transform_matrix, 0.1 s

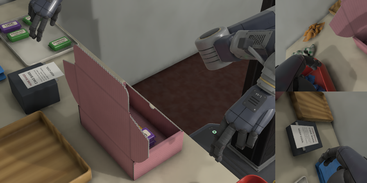R 555 -415 143, 18 -29 -94, 88 48 2, 73, tips 15 2 124, 24 90 125, 7 91 125, -10 40 66, -22 39 59. L 460 279 183, 0 0 -100, -100 0 0, 96, tips 15 12 123, 23 -106 124, 6 -106 125, -10 -40 66, -22 -39 60. Base. Camera 979 612 846, -45 -59 -67, -79 61 0
right matrix: -0.444 0.879 0.177 0.555 0.829 0.477 -0.291 -0.415 -0.340 0.018 -0.940 0.143; gripper: 0.073; thumb: 0.015 0.002 0.124; index: 0.024 0.090 0.125; middle: 0.007 0.091 0.125; ring: -0.010 0.040 0.066; little: -0.022 0.039 0.059
left matrix: 0.000 -1.000 -0.002 0.460 -1.000 0.000 0.002 0.279 -0.002 0.002 -1.000 0.183; gripper: 0.096; thumb: 0.015 0.012 0.123; index: 0.023 -0.106 0.124; middle: 0.006 -0.106 0.125; ring: -0.010 -0.040 0.066; little: -0.022 -0.039 0.060
base: 0.000 0.000 0.000

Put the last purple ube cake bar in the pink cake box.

right matrix: -0.337 0.930 0.146 0.558 0.876 0.366 -0.315 -0.467 -0.346 0.022 -0.938 0.138; index: 0.024 0.091 0.125; middle: 0.006 0.091 0.125; little: -0.021 0.039 0.059
left matrix: 0.000 -1.000 -0.003 0.460 -1.000 0.000 0.002 0.280 -0.002 0.003 -1.000 0.183; little: -0.021 -0.039 0.061
